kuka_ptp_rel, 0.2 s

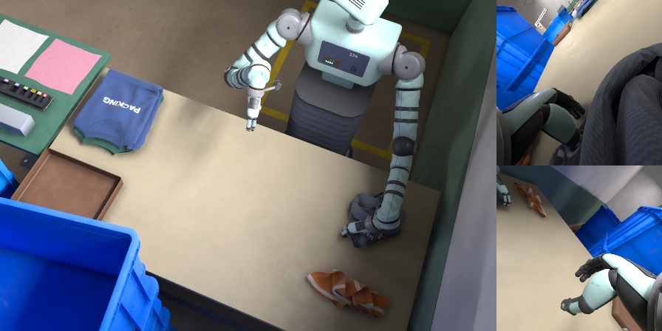R joints 36 34 -3 132 106 -156 97, 429 -220 1082, 0 0 -100, 99 15 0, 44, tips 13 11 105, 17 68 105, 3 68 105. L joints 44 26 -3 45 85 -85 -47, 582 278 819, 1 0 -100, -49 87 0, 29, tips 13 -19 104, 18 -61 106, 4 -60 105. Torso joints 305. Base. Camera 1418 100 2671, -45 -15 -88, -39 92 5

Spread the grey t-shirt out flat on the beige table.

L: PTP_REL {A1 0.18, A2 -0.12, A3 0.04, A4 -0.77, A5 -0.11, A6 0.40, A7 -0.67}
L: GRIP(30.0)
